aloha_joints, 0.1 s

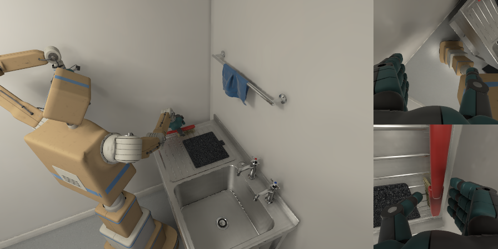R joints 47 -6 42 -14 -65 -22, 719 -100 956, 41 -12 -90, 69 69 22, 69, tips 0 -49 180, 43 46 183, 14 46 183, -14 46 183, -43 46 183. L joints 26 132 128 -41 86 -55, 281 340 1447, 0 0 -100, 0 -100 0, 156, tips 0 97 180, 43 -93 183, 14 -93 183, -14 -93 183, -43 -93 183. Torso joints 732. Camera -364 -722 2098, 67 35 -66, 41 -91 -7
[0.449, 2.307, 2.237, -0.721, 1.506, -0.968, 1.00, 0.000, 0.097, 0.180, 0.043, -0.093, 0.183, 0.014, -0.093, 0.183, -0.014, -0.093, 0.183, -0.043, -0.093, 0.183, 0.820, -0.108, 0.738, -0.243, -1.142, -0.384, 0.44, 0.000, -0.049, 0.180, 0.043, 0.046, 0.183, 0.014, 0.046, 0.183, -0.014, 0.046, 0.183, -0.043, 0.046, 0.183, 0.732]

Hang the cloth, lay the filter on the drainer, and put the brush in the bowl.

[0.449, 2.307, 2.237, -0.721, 1.507, -0.968, 1.00, 0.000, 0.097, 0.180, 0.043, -0.093, 0.183, 0.014, -0.093, 0.183, -0.014, -0.093, 0.183, -0.043, -0.093, 0.183, 0.818, -0.109, 0.741, -0.244, -1.143, -0.384, 0.41, 0.000, -0.044, 0.180, 0.043, 0.041, 0.183, 0.014, 0.041, 0.183, -0.014, 0.041, 0.183, -0.043, 0.041, 0.183, 0.732]
